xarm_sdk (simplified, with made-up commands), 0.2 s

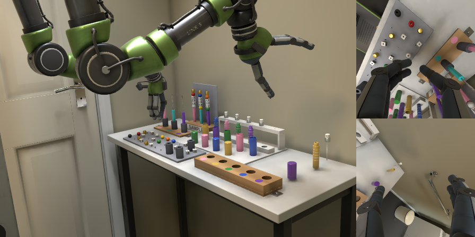R 579 -348 300, 78 -24 -58, 47 -39 79, 126, tips 0 -75 146, 12 74 147, -12 74 147. L 560 255 92, 1 0 -100, 87 50 1, 16, tips 0 17 145, 12 -16 146, -12 -16 147. Base. Camera -174 -952 416, 55 80 -24, 81 -58 -7
right.set_servo_cartesian([578.5, -348.4, 299.5, 126.0, -11.3, 65.2])
right.set_gripper_position(850)
right.move_thumb(0.0, -74.9, 145.6)
right.move_index(11.5, 73.7, 146.7)
right.move_middle(-11.5, 73.7, 146.7)
left.set_servo_cartesian([559.8, 255.0, 92.3, 179.6, -0.1, 120.0])
left.set_gripper_position(108)
left.move_thumb(0.0, 16.9, 145.4)
left.move_index(11.5, -16.4, 146.2)
left.move_middle(-11.5, -16.0, 146.9)
base.move(0.0, 0.0, 0.0)

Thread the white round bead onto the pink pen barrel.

right.set_servo_cartesian([578.2, -348.3, 299.8, 126.0, -11.2, 65.2])
right.move_index(11.5, 73.6, 146.8)
right.move_middle(-11.5, 73.6, 146.8)
left.set_servo_cartesian([541.7, 247.6, 63.7, 179.2, 0.0, 120.2])
left.move_thumb(0.0, 16.9, 145.3)
left.move_index(11.5, -16.5, 146.3)
left.move_middle(-11.5, -16.5, 146.5)
base.move(0.0, 0.1, 0.0)
